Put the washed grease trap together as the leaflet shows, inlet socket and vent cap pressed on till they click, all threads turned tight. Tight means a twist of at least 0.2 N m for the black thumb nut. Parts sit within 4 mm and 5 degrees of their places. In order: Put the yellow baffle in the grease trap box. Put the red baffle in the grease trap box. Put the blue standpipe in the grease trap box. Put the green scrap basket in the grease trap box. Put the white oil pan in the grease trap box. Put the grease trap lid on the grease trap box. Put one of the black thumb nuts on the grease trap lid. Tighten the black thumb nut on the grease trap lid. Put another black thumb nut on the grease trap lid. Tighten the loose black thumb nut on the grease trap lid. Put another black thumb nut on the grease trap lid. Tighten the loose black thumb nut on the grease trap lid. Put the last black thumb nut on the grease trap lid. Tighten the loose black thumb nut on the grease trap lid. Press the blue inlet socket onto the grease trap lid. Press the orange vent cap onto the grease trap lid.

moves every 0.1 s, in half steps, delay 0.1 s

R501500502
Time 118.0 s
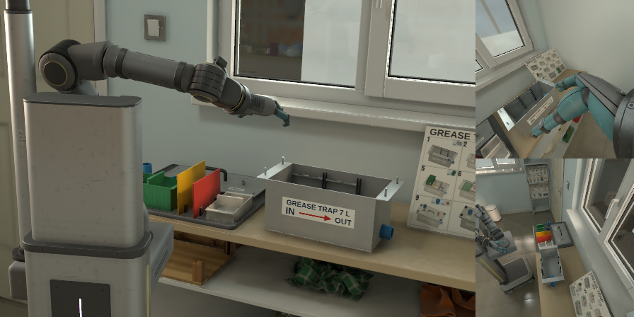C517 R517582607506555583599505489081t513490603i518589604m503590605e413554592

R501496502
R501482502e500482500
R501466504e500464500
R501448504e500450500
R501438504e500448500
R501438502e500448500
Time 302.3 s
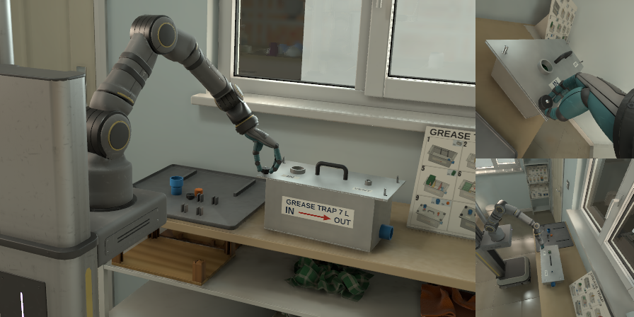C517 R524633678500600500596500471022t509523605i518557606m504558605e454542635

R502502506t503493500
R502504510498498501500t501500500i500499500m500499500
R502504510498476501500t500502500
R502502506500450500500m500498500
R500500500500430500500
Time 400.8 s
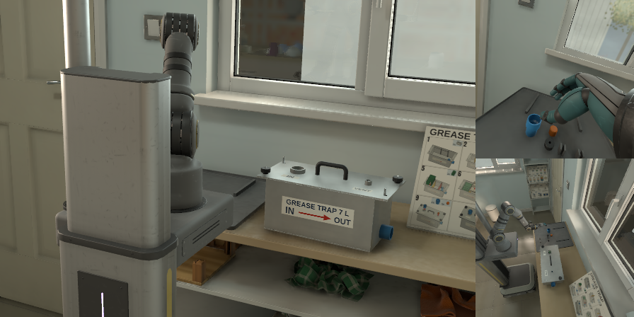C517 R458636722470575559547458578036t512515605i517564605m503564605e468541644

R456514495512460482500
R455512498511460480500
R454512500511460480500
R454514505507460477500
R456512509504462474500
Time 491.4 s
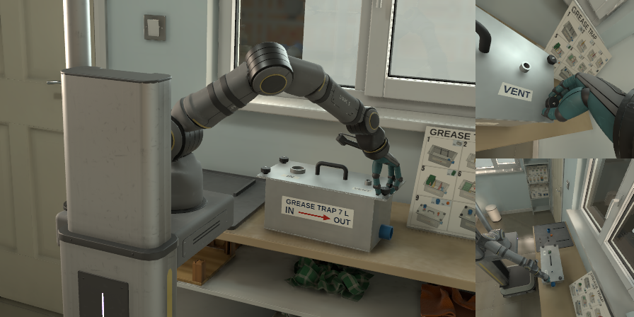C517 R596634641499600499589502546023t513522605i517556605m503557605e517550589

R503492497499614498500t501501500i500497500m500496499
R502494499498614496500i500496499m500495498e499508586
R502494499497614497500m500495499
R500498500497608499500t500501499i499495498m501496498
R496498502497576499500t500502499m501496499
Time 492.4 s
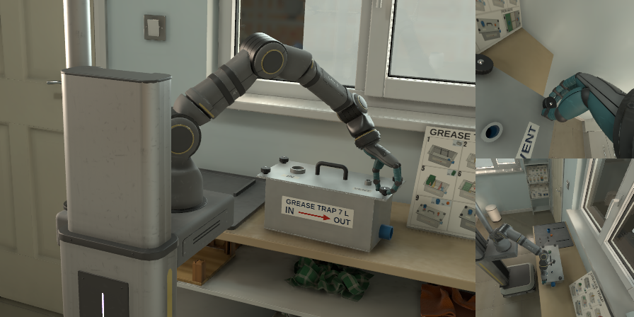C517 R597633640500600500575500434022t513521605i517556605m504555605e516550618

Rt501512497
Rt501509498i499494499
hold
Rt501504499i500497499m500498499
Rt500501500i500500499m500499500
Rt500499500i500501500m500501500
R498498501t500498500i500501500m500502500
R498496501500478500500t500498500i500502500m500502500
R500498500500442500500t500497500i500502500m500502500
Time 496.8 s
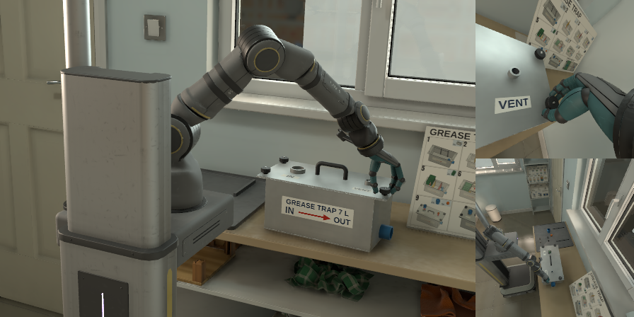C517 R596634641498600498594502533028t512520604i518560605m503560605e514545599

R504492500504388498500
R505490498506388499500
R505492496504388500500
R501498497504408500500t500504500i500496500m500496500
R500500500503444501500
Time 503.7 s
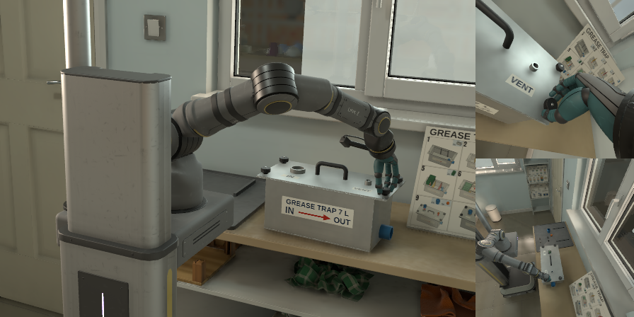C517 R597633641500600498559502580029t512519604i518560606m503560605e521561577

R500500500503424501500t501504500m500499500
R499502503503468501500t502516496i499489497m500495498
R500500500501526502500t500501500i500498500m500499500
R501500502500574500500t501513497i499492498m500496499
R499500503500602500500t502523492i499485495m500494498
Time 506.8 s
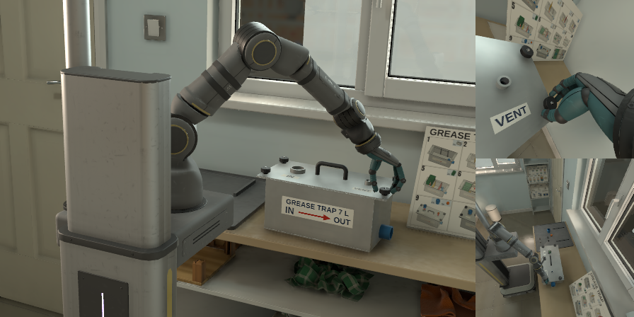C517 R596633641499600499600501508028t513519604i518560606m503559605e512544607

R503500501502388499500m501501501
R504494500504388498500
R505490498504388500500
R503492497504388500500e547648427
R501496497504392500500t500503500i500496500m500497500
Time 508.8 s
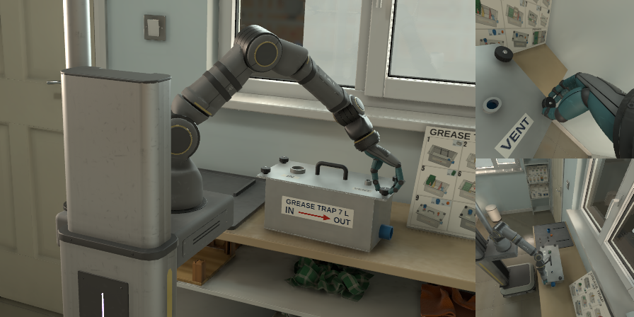C517 R597633640500600501589501454021t513522604i518556605m504555605e513546614

R498500501498530501500t500501500i500501500m500501500
R498500501498472501500t501500500i500501500
R498500501498426501500t501499500i500502500m500502500e487470460
R498500501498400501500t500498500i500503500m500503500
R498500501498390501500t500497500m500504500
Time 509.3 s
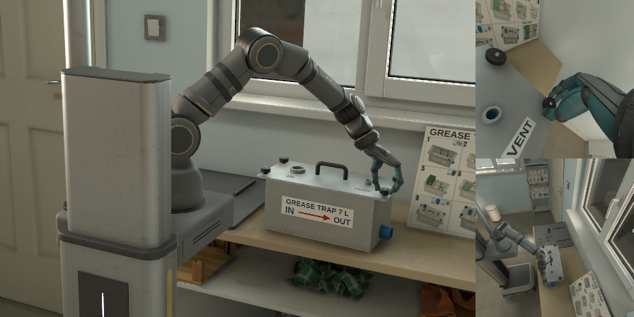C517 R597633640500600500591500458025t513520605i518558605m503557605e514547616

R498502501500388500500m500502500
R498504501501388502500
R500504500501388502500
R503500501500388500500e548588332
R504492500502388499500
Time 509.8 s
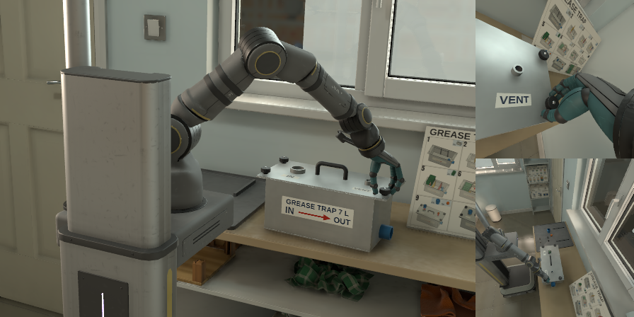C517 R596634641499600498591502541029t513518605i518560605m503560605e515546597

R505488498504388500500
R505490496504388500500
R501496497505392502500t500504500i500497500m500497500
R500500500503424501500t500505499m500499499
R499502503503468501500t501517496i499490498m500495499
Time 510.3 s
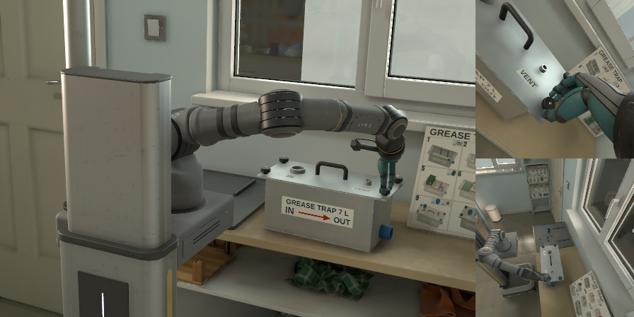C517 R597633640500600499530501595026t513520605i518559605m503559605e525573574

R501500502500528500500t500503500i499498500m500499500
R499500503500574500500t501515496i499491497m500495499
R499500503500602500500t503527490i499483494m500493497
R497502503500610500500t504529488i499482493m500492497e455370552
R497504503500610500500t505526490i500484494
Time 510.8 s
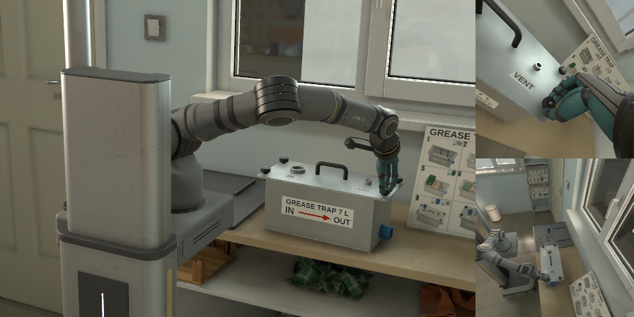C517 R597633640500600499562501579019t511523604i517555605m503555604e522567575

R497502503500612500500t505523492i500486496m501495499
R499500503502612499500t506519494i500488496m501496499
R501498502501614497500t506515495i499490497m500497499
R501496502500614496500t507511497i499492498m500497499e477484617
R501496502498614496500t506509498i499493499m500498500
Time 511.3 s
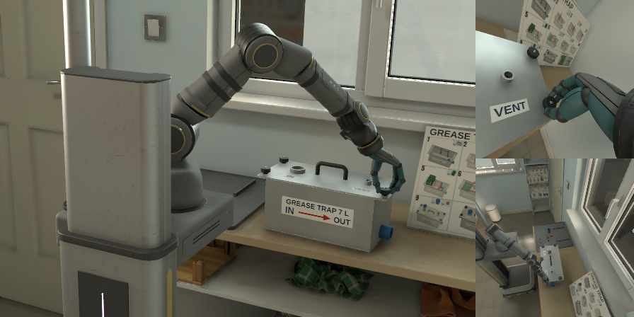C517 R597633640499600500600501505019t511524604i518556605m503555604e513544603

R502498504497614497500t505509498
R502498504497606499500i499492498
R500500504497574499500t503509498i500494498
R499500503498538501500t503507499i500496499m500500499
Rt503506499m501500500
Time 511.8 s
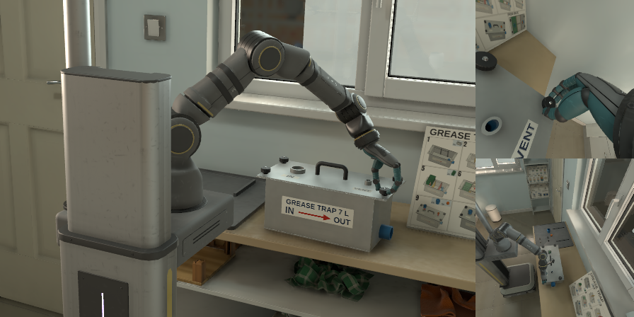C517 R597633640500600500577500436021t513522604i518556605m503555605e515549619

hold
Rt502507499i499494499m500499500
hold
hold
R501500502t501503499i500497499m500499500
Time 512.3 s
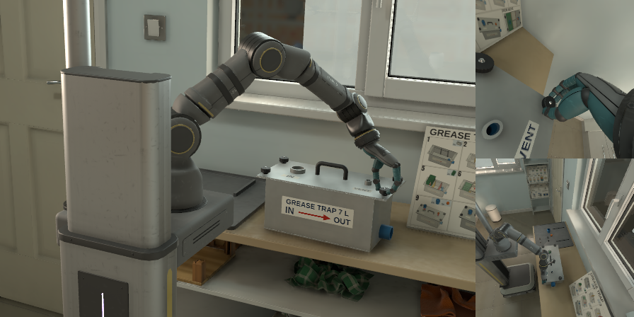C517 R597633640500600500575500434022t512522605i518557606m503556605e516550620

Rt501500500i501500500m501500500
Rt500499500i500501500m501501500
R501502502500494500500t500498500i500502500m500502500
R501502502500462500500t501498500i500502500m500503500
R500502500500424500500t501497500i500503500m500503500
R499500498500398500500m500502500e480462439
R499498498500390500500i500501500
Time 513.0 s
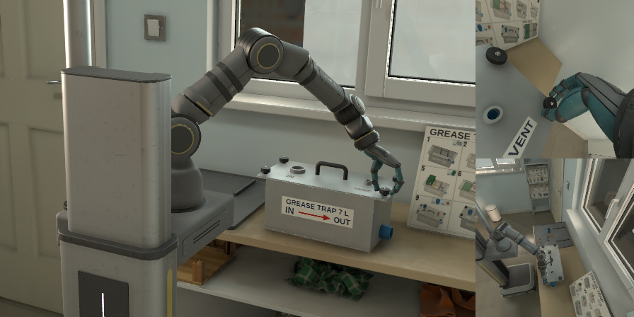C517 R597633641500600499591500458028t513519605i518561606m504560605e514547617

R498500501501388502500t500499500
R498502501501388502500
R500502500501388502500
R502500499502388499500e547586333
R504494498504388498500
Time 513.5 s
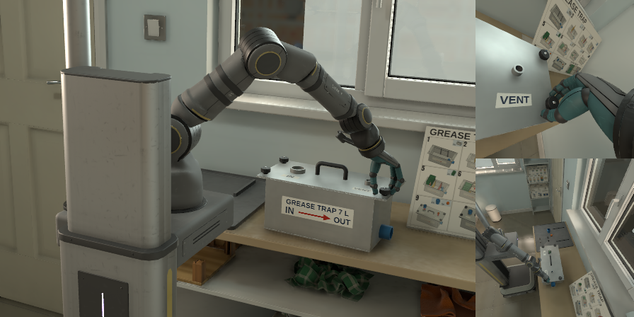C517 R596634641499600498591502541030t513518605i518561606m504560605e515546597

R505490496504388500500i500499500
R505490496504388500500
R504496498504394500500t500503500i500495500m500497500
R500500500503424501500t500505499i500496499m500499500
R498502501503468501500t501517496i499488497m500495499
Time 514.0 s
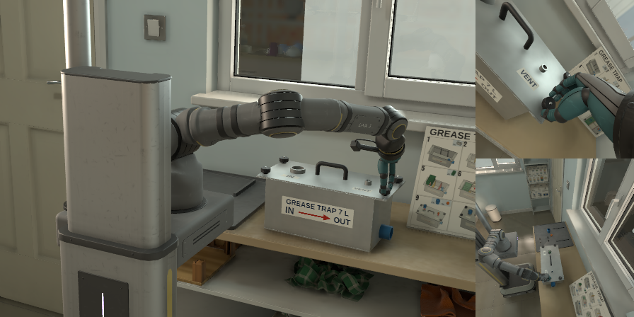C517 R597633640501600499531501595027t513519605i518558606m504559605e525573574

R498500501500526500500t499501500i500498500m500499500
R499500503500574500500t500513497i500491498m500496499
R499500503500602500500t502524491i500483494m500493497e461392511
R499502503500610500500t504528489i499482493m500492497
R499504503500610500500t504523492i498485495m500495498
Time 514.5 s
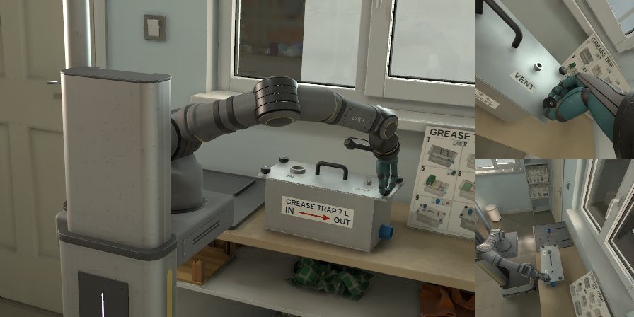C517 R597633640500600499562501579019t511523604i519554605m504555604e522567574

R498502501500612500500t505520494i498486496m500495499
R500500500500612500500t505516495i499489496m500496499e453414661
R502498499501614497500t505512497i499490498m500497500
R502498499499614498500t505508498i499492498m500498500e478486614
R502498499498614496500t504506499i499493499
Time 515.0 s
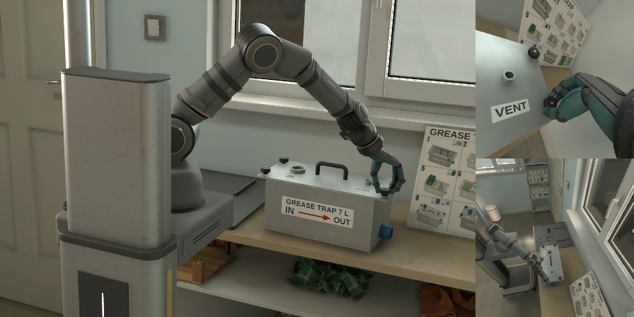C517 R597634640499600500600501505020t512524604i518556606m503556605e513544603

R502500499497614499500t502504499i500494498m500499499
R500500500497608499500t501503500i500496499m501500500
R498500501497574499500t500502500i500499500m500501500
R498500501497530499500t500501499i500501500
R498500501498472501500t500500499i500502500m499502500e496488482
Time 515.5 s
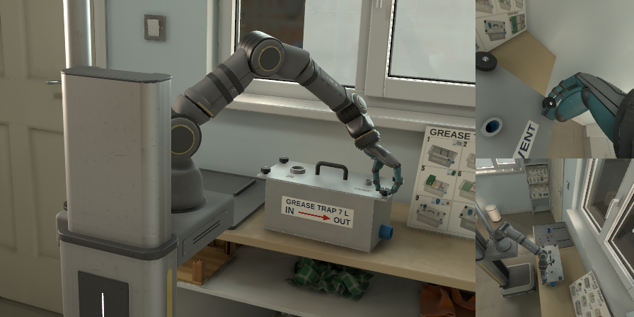C517 R597633640500600500577500436022t513521605i518556606m503556605e515549619

R500500500498426501500t500499500i499502500m500502500
R498500501500398500500t500498500i499503500m500503500
R498500501500388500500t500497500i500503500
R498500501501388502500i500503500
R498502501501388502500t500499500
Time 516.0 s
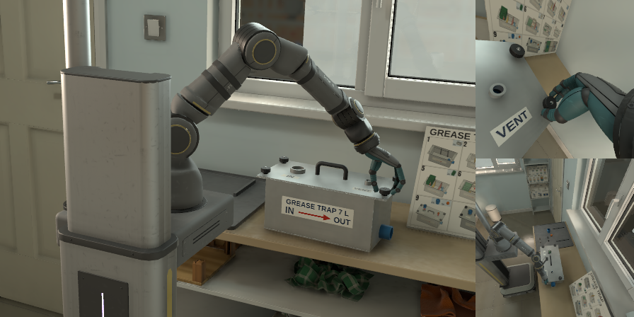C517 R597634640500600499600500490028t513519604i518560606m503560605e512544611

R498502501501386502500t499500500e537546350
R501498502502386499500i500500499
R504492500504386498500
R506490499504388498500
R505490498504388498500
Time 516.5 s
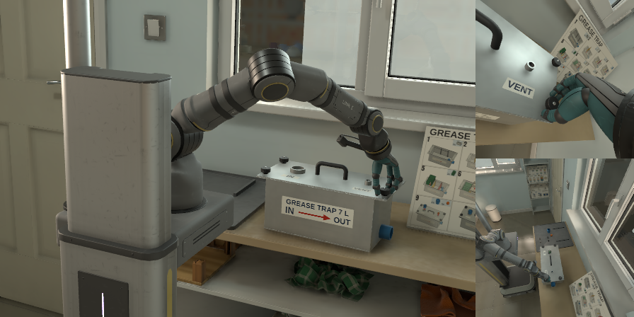C517 R596634641499600498572502569030t513518604i518561605m503560605e519555582

R504494498504392500500t500502500i500498500m501498500
R500500500503424501500t500504500i500496500m501496500
R499502503503468501500t500504500
R499500503500528500500i500496500e491482489
R501498502500574500500t501509498i500496499m500498499
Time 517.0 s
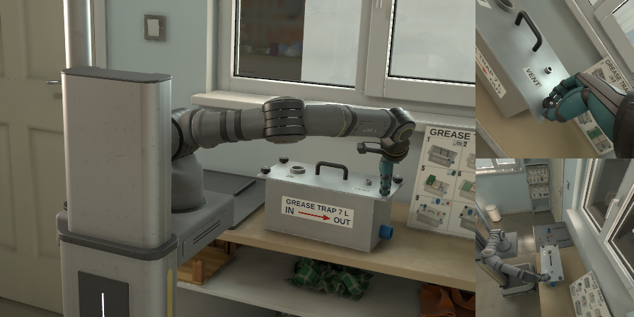C517 R597633640500600500524500597024t513521604i518558605m504557605e527577575

R499500503499602498500t502523492i500487496m500494497
R497502503499610498500t505533485i499481492m500490496
R495502504500610500500t505530487i499483493m500492497
R497500503502612499500t506528489i499483494m500491498e451382646
R499498503502612499500t507525490i500484495m500492498
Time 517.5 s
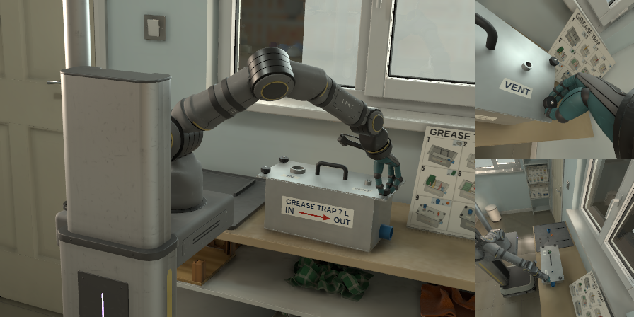C517 R597634640499600499584502554018t509524603i518556604m503555604e519555583

R501496502501614497500t508522492i499486496
R501496502499612498500t508517494i499489497m501494498
R502496504498614496500t507513497i499491498m501496499
R502496504497614497500t505510497i499493498m501497499e513528573
R502496504497608497500t503508498i499494498m500498499
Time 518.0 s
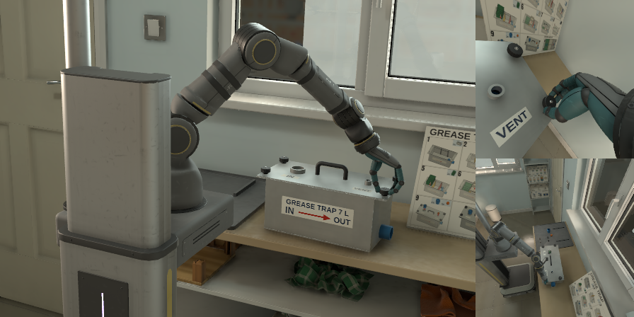C517 R597634640499600501596501470020t512524604i518557605m503555605e512544611

R502498504497574499500t503507498i499495499
R502498504497538499500t503508498
Rt503512497i500493498m500497499
R501498502500502500500t504515496i500490497m500496499
Rt504516496
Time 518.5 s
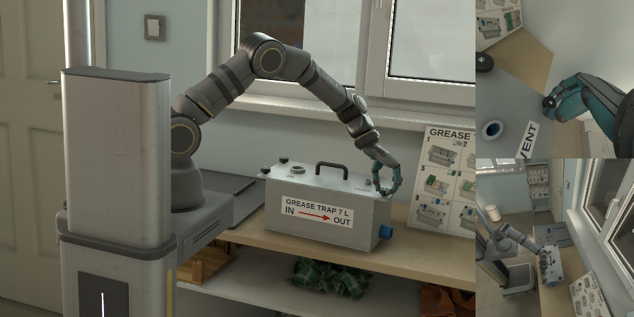C517 R597634640500600499575499434020t512523604i518556605m503555604e516550620

Ri499490497m501495498
Rm501496499
Rt503511497i499493498m500497499
Rt501504499i500498500m500499500
R502498504498492501500t500499500i501500500m499500500
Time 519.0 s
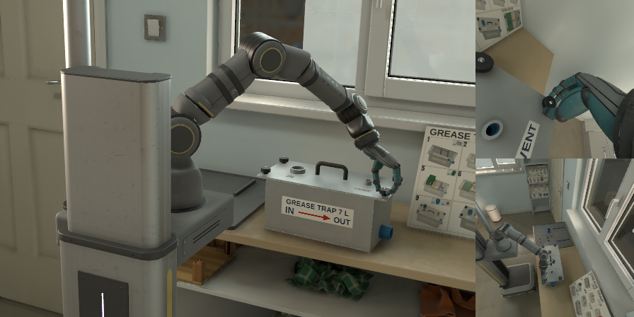C517 R597633640500600500575500434020t513523604i518556605m503555605e516550619

R501498502498460501500t500499500i501501500m500501500
R501498502500424500500t500499500i500502500m500502500
R498500501500398500500t501498500i500503500m500503500
R497500499500390500500i500502500
R498502501501388502500i500499500e502488411
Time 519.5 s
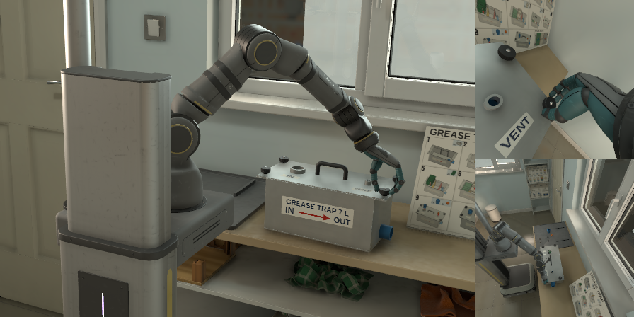C517 R597633640500600499596500474026t513520604i518559605m503558605e513545615

R498502501501388502500t500499500i500499500m500502500
R500502500501388502500i499500500
R502498499500388500500i500501500
R504494500502388499500
R505490498504388500500
